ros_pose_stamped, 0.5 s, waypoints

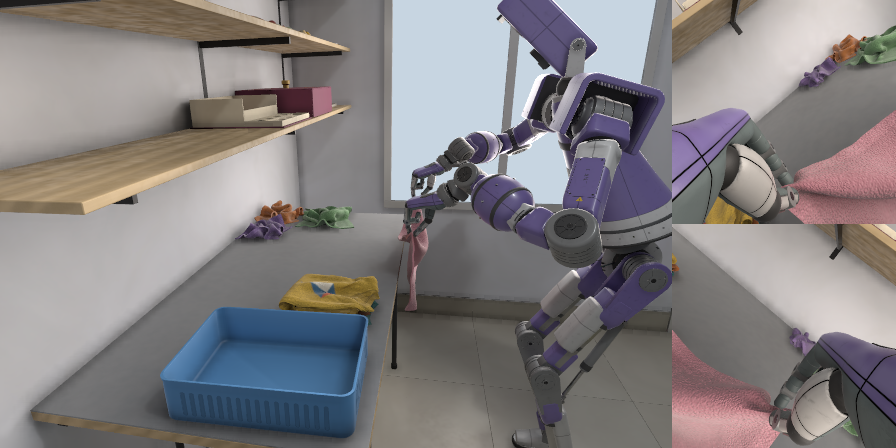R 473 -220 158, 25 6 -97, 94 23 25, 0, tips 17 40 123, 18 57 125, 7 45 63, -10 43 56. L 473 146 159, 25 -6 -97, -94 23 -26, 0, tips 16 -39 123, 16 -55 125, 7 -45 63, -10 -43 56. Base. Camera 428 1299 569, 21 -92 -32, -98 -21 -3
right_pose: {position: {x: 0.4734, y: -0.2200, z: 0.1576}, orientation: {x: 0.612, y: 0.781, z: 0.099, w: 0.080}}
right_gripper: {position: 0.0000}
right_thumb: {thumb_x: 0.0165, thumb_y: 0.0401, thumb_z: 0.1229}
right_index: {index_x: 0.0178, index_y: 0.0574, index_z: 0.1249}
right_middle: {middle_x: 0.0066, middle_y: 0.0446, middle_z: 0.0628}
right_ring: {ring_x: -0.0100, ring_y: 0.0435, ring_z: 0.0556}
left_pose: {position: {x: 0.4730, y: 0.1458, z: 0.1594}, orientation: {x: -0.610, y: 0.782, z: -0.103, w: 0.080}}
left_gripper: {position: 0.0000}
left_thumb: {thumb_x: 0.0158, thumb_y: -0.0389, thumb_z: 0.1233}
left_index: {index_x: 0.0163, index_y: -0.0551, index_z: 0.1247}
left_middle: {middle_x: 0.0069, middle_y: -0.0450, middle_z: 0.0626}
left_ring: {ring_x: -0.0098, ring_y: -0.0430, ring_z: 0.0555}
base: {forward: 0.0000, left: 0.0000, turn_left: 0.000}

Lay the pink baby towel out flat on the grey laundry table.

right_pose: {position: {x: 0.4779, y: -0.2164, z: 0.1422}, orientation: {x: 0.615, y: 0.778, z: 0.102, w: 0.081}}
right_thumb: {thumb_x: 0.0169, thumb_y: 0.0535, thumb_z: 0.1175}
right_index: {index_x: 0.0194, index_y: 0.0404, index_z: 0.1175}
right_middle: {middle_x: 0.0066, middle_y: 0.0447, middle_z: 0.0628}
left_pose: {position: {x: 0.4782, y: 0.1756, z: 0.1441}, orientation: {x: -0.608, y: 0.783, z: -0.103, w: 0.082}}
left_thumb: {thumb_x: 0.0165, thumb_y: -0.0556, thumb_z: 0.1164}
left_index: {index_x: 0.0189, index_y: -0.0382, index_z: 0.1175}
left_middle: {middle_x: 0.0069, middle_y: -0.0451, middle_z: 0.0626}
left_ring: {ring_x: -0.0099, ring_y: -0.0430, ring_z: 0.0555}
base: {forward: 0.0003, left: -0.0003, turn_left: 0.000}
